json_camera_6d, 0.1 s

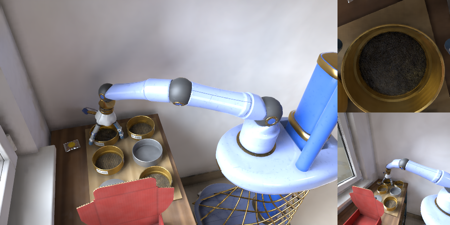R -297 92 1301, -21 69 70, 57 -49 66, 142, tips 0 -82 147, 71 41 147, -71 41 147. Base. Camera 1005, 2 -73 -68
{"arm": {"position": [-0.297, 0.092, 1.301], "rotation": [-0.792, -0.536, 0.291, 0.573, -0.490, 0.657], "gripper": 0.142, "thumb": [0.000, -0.082, 0.147], "index": [0.071, 0.041, 0.147], "middle": [-0.071, 0.041, 0.147]}, "base": [0.000, 0.000, 0.000]}

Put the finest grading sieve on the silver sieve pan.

{"arm": {"position": [-0.297, 0.092, 1.301], "rotation": [-0.792, -0.536, 0.291, 0.573, -0.490, 0.657], "gripper": 0.130, "thumb": [0.000, -0.071, 0.147], "index": [0.062, 0.036, 0.147], "middle": [-0.062, 0.036, 0.147]}, "base": [0.000, 0.000, 0.000]}
